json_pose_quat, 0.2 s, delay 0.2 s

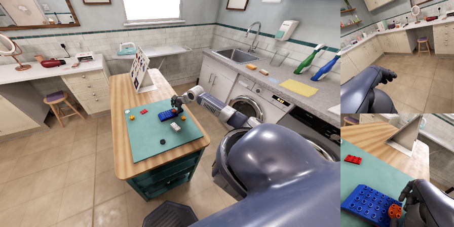R 558 -378 53, 6 21 -98, 99 -16 2, 22, tips 17 21 107, 17 72 108, 6 44 73, -10 42 63, -21 39 58. L 234 389 246, 35 -17 -92, -79 -58 -19, 96, tips 15 12 123, 21 -106 124, 4 -106 125, -13 -107 122, -28 -104 102. Base. Head -33 45. Camera 99 -45 592, 59 -38 -71, -55 -84 0
{"right": {"position": [0.558, -0.378, 0.053], "rotation": [0.063, -0.758, -0.643, -0.091], "gripper": 0.022, "thumb": [0.017, 0.021, 0.107], "index": [0.017, 0.072, 0.108], "middle": [0.006, 0.044, 0.073], "ring": [-0.010, 0.042, 0.063], "little": [-0.021, 0.039, 0.058]}, "left": {"position": [0.234, 0.389, 0.246], "rotation": [0.005, -0.866, 0.458, -0.199], "gripper": 0.096, "thumb": [0.015, 0.012, 0.123], "index": [0.021, -0.106, 0.124], "middle": [0.004, -0.106, 0.125], "ring": [-0.013, -0.107, 0.122], "little": [-0.028, -0.104, 0.102]}, "base": [0.000, 0.000, 0.000], "head": [-0.580, 0.791]}

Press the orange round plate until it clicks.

{"right": {"position": [0.559, -0.378, 0.052], "gripper": 0.004, "thumb": [0.018, 0.033, 0.106], "index": [0.018, 0.061, 0.108], "middle": [0.006, 0.044, 0.074], "ring": [-0.010, 0.040, 0.066], "little": [-0.021, 0.039, 0.060]}, "left": {"rotation": [0.005, -0.866, 0.458, -0.200]}}
